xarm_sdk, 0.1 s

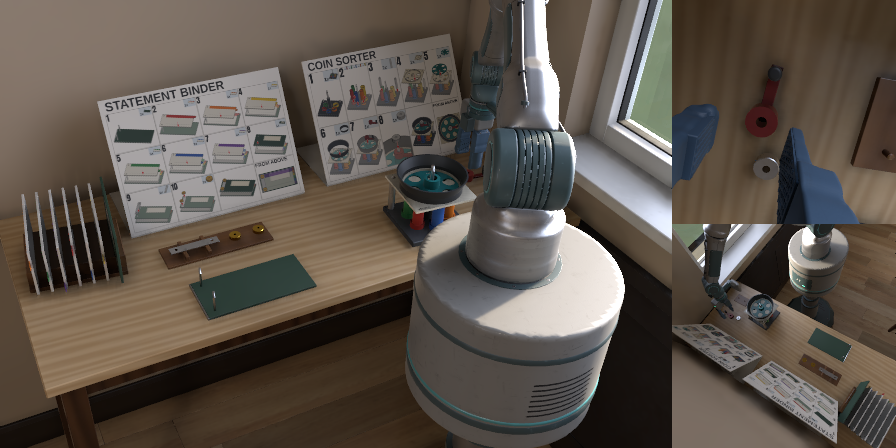R 562 -263 62, 0 0 -100, -100 2 0, 52. Base. Camera -826 689 1076, 74 -32 -59, -37 -93 3
arm.set_servo_cartesian([561.9, -262.9, 62.0, -180.0, 0.1, -91.3])
arm.set_gripper_position(491)
base.move(0.0, 0.0, 0.0)

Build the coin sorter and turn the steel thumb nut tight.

arm.set_servo_cartesian([562.6, -263.6, 55.7, -180.0, 0.1, -91.9])
base.move(0.1, -0.1, 0.0)
